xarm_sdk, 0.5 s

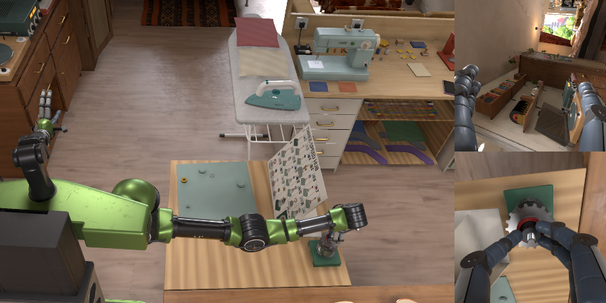R 253 -910 893, -1 0 -100, -100 -8 1, 18, tips 0 -19 146, 12 16 147, -12 17 148. L 642 220 1121, 95 0 32, 32 0 -95, 126, tips 0 75 145, 12 -74 147, -12 -74 147. Base. Camera -622 -440 2203, 70 -3 -71, 3 -100 7
right.set_servo_cartesian([252.8, -910.2, 893.2, 179.7, 0.0, -85.3])
right.set_gripper_position(121)
right.move_thumb(0.0, -18.8, 146.2)
right.move_index(11.5, 15.7, 146.9)
right.move_middle(-11.5, 16.9, 147.5)
left.set_servo_cartesian([642.1, 219.8, 1120.8, -71.3, 0.0, -90.1])
left.set_gripper_position(850)
left.move_thumb(0.0, 75.2, 145.4)
left.move_index(11.5, -74.1, 146.5)
left.move_middle(-11.5, -74.1, 146.5)
base.move(0.0, 0.0, 0.0)

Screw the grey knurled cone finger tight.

right.set_servo_cartesian([253.2, -910.0, 893.7, 179.8, -0.1, -102.0])
right.set_gripper_position(8)
right.move_thumb(0.0, -11.2, 143.4)
right.move_index(11.5, 10.8, 145.2)
right.move_middle(-11.5, 9.1, 144.6)
left.set_servo_cartesian([642.3, 219.8, 1120.7, -71.3, -0.1, -90.1])
